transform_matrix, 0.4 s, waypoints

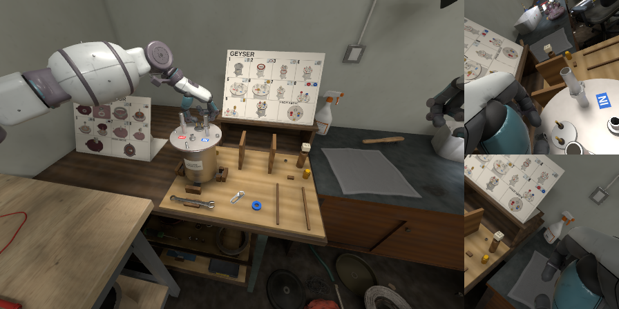R 637 -386 371, 0 1 -100, 98 19 0, 11, tips 24 36 133, 26 80 136, 9 54 93. L 808 250 235, 1 1 -100, -37 93 0, 12, tips 24 -35 134, 26 -81 135, 9 -54 92. Base. Head 11 40. Camera 227 16 578, 76 14 -64, 19 -98 0
right matrix: -0.194 0.981 0.001 0.637 0.981 0.194 0.008 -0.386 0.008 0.003 -1.000 0.371; gripper: 0.011; thumb: 0.024 0.036 0.133; index: 0.026 0.080 0.136; middle: 0.009 0.054 0.093
left matrix: -0.930 -0.368 0.005 0.808 -0.368 0.930 0.007 0.250 -0.008 0.004 -1.000 0.235; gripper: 0.012; thumb: 0.024 -0.035 0.134; index: 0.026 -0.081 0.135; middle: 0.009 -0.054 0.092
base: 0.000 0.000 0.000
head: 0.189 0.694

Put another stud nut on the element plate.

right middle: 0.009 0.054 0.092
left matrix: -0.930 -0.369 0.007 0.807 -0.369 0.930 -0.002 0.249 -0.006 -0.004 -1.000 0.219; gripper: 0.013; index: 0.026 -0.080 0.135; middle: 0.009 -0.054 0.093
